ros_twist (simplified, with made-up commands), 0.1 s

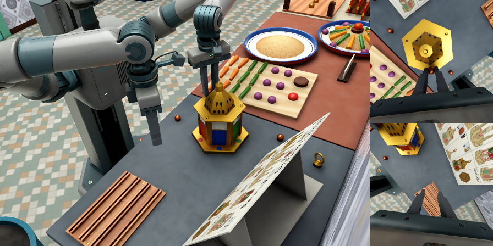R 604 -219 240, 0 0 -100, 82 -58 0, 42. L 529 103 151, 0 0 -100, -43 -90 0, 22. Base. Camera 1076 -572 794, -53 52 -67, 75 66 -8

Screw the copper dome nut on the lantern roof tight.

right_twist: {linear: {x: 0.000, y: 0.000, z: 0.000}, angular: {x: 0.00, y: 0.00, z: 0.00}}
right_gripper: {position: 0.042}
left_twist: {linear: {x: 0.000, y: -0.001, z: 0.000}, angular: {x: 0.04, y: -0.01, z: -1.83}}
left_gripper: {position: 0.016}
cmd_vel: {linear: {x: 0.000, y: 0.000}, angular: {z: 0.00}}
